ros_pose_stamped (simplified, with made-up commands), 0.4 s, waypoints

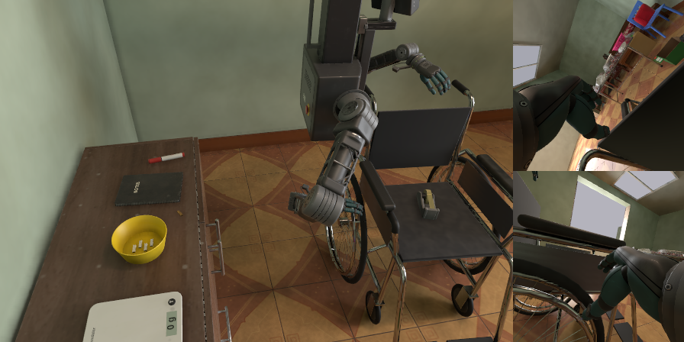R 80 -228 576, 72 18 -67, 68 -40 61, 90, tips 15 -6 124, 21 99 126, 4 99 126, -12 100 121. L 480 90 937, 52 -36 -77, -5 89 -45, 48, tips 15 -16 124, 21 -78 126, 4 -78 125, -12 -79 122. Base. Camera -332 -1269 1609, 3 79 -62, 100 -4 -1
right_pose: {position: {x: 0.0800, y: -0.2284, z: 0.5765}, orientation: {x: 0.747, y: 0.528, z: 0.377, w: 0.145}}
right_gripper: {position: 0.0900}
right_thumb: {thumb_x: 0.0151, thumb_y: -0.0057, thumb_z: 0.1242}
right_index: {index_x: 0.0215, index_y: 0.0993, index_z: 0.1258}
right_middle: {middle_x: 0.0044, middle_y: 0.0993, middle_z: 0.1257}
right_ring: {ring_x: -0.0125, ring_y: 0.1003, ring_z: 0.1215}
left_pose: {position: {x: 0.4796, y: 0.0897, z: 0.9373}, orientation: {x: -0.088, y: 0.938, z: -0.216, w: 0.257}}
left_gripper: {position: 0.0476}
left_thumb: {thumb_x: 0.0150, thumb_y: -0.0155, thumb_z: 0.1244}
left_index: {index_x: 0.0214, index_y: -0.0784, index_z: 0.1256}
left_middle: {middle_x: 0.0042, middle_y: -0.0778, middle_z: 0.1249}
left_ring: {ring_x: -0.0122, ring_y: -0.0791, ring_z: 0.1216}
base: {forward: 0.0000, left: 0.0000, turn_left: 0.000}

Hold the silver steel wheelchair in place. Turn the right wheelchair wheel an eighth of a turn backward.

right_pose: {position: {x: 0.0794, y: -0.2291, z: 0.5773}, orientation: {x: 0.747, y: 0.527, z: 0.377, w: 0.145}}
right_thumb: {thumb_x: 0.0150, thumb_y: -0.0057, thumb_z: 0.1241}
right_index: {index_x: 0.0215, index_y: 0.0992, index_z: 0.1258}
right_middle: {middle_x: 0.0044, middle_y: 0.0992, middle_z: 0.1258}
right_ring: {ring_x: -0.0125, ring_y: 0.1006, ring_z: 0.1216}
left_pose: {position: {x: 0.4797, y: 0.0904, z: 0.9373}, orientation: {x: -0.088, y: 0.938, z: -0.217, w: 0.257}}
left_gripper: {position: 0.0477}
left_thumb: {thumb_x: 0.0145, thumb_y: -0.0154, thumb_z: 0.1247}
left_index: {index_x: 0.0215, index_y: -0.0791, index_z: 0.1250}
left_middle: {middle_x: 0.0042, middle_y: -0.0779, middle_z: 0.1248}
left_ring: {ring_x: -0.0122, ring_y: -0.0790, ring_z: 0.1217}
base: {forward: 0.0000, left: 0.0000, turn_left: -0.001}
